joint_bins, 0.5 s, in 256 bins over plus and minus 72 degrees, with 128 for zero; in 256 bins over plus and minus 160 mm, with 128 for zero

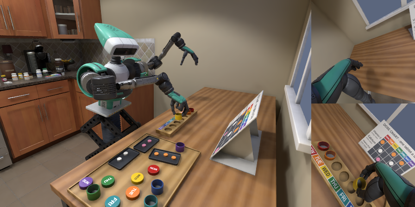R joints 107 39 -95 115 61 -72 69, 511 -38 85, 0 0 -100, 98 21 0, 32, tips 15 23 124, 24 70 125, 6 71 125, -10 42 56, -22 41 51. L joints 123 85 -71 112 78 -104 45, 431 421 309, 1 0 -100, -91 -42 -1, 96, tips 15 12 123, 21 -106 124, 4 -106 125, -13 -107 122, -28 -104 102. Torso joints 208. Base. Camera 776 -893 464, -41 85 -34, 90 43 0

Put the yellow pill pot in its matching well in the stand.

125 98 130 107 125 123 137 47 128 128 128 128 128 128 128 128 128 128 128 128 128 128 128 128 128 128 128 128 128 128 255 128 128 128 128 128 128 128 128 128 128 128 128 128 128 128 128 128 128 128
